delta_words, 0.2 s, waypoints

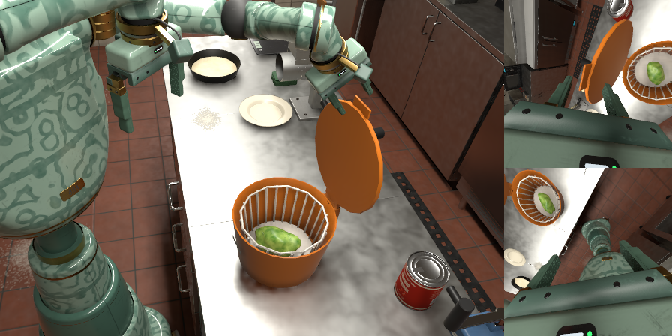R -136 426 578, 0 100 0, -53 0 -85, 110. L 237 517 754, 53 82 22, -76 58 -30, 57. Camera 1905, 4 69 72, 100 -5 0

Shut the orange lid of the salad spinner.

R right 0 L right 15 down 26 away 5 tipaway 0
